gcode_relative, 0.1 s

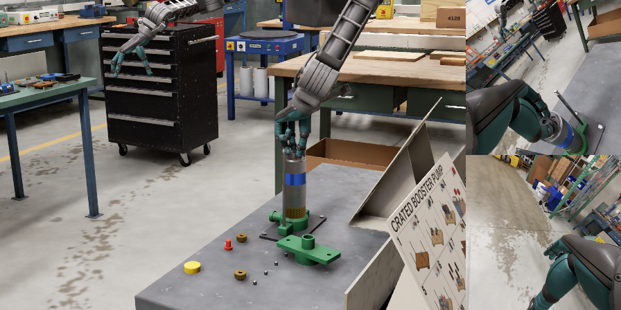R 612 -173 290, 0 0 -100, 100 0 0, 96, tips 15 -12 123, 21 106 124, 4 106 125, -13 107 122. L 289 629 209, 1 0 -100, -30 95 0, 15, tips 16 -30 125, 23 -59 126, 6 -61 126, -10 -40 65. Base. Camera 772 2032 663, -22 -93 -30, -97 23 -2

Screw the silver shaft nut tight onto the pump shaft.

T2 G91 G1 X0.9 Y0.0 Z-0.1 A0.0 B-0.1 C-10.9 S0.0
T2 M100 (ring) 0.0 -0.1 -1.2
